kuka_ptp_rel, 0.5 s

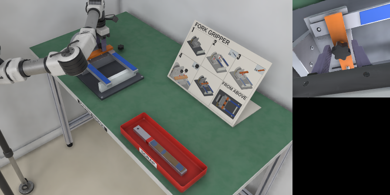R joints 35 103 -81 98 -76 97 49, 730 136 97, 0 0 -100, 28 -96 0, 43. Torso joints 593. Base. Camera 438 -1140 949, 28 68 -68, 92 -38 0

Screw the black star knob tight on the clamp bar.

PTP_REL {A1 -0.20, A2 -1.30, A3 1.07, A4 0.06, A5 -1.22, A6 1.21, A7 -59.90}
